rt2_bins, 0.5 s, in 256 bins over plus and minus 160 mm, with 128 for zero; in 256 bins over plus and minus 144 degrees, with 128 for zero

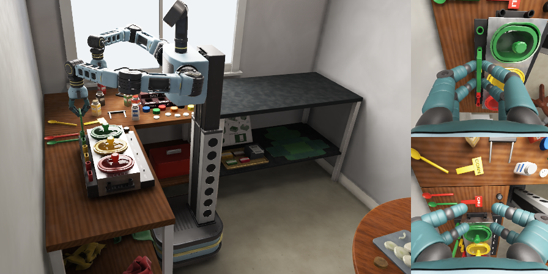R 418 -281 279, -1 0 -100, -100 0 1, 33, tips 19 -25 109, 19 25 110, -19 25 109, -19 -25 109. L 545 14 251, 0 -1 -100, -100 -3 0, 1, tips 19 8 130, 19 -9 131, -19 -10 130, -19 8 130. Base. Camera 576 1622 1013, -34 -80 -49, -93 35 6

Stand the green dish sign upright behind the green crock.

0 128 128 128 128 128 128 178 128 128 128 128 128 128 128 128 128 128 128 128 128 128 109 128 128 128 255 128 128 128 128 128 128 128 128 128 128 128 128 128 128 128
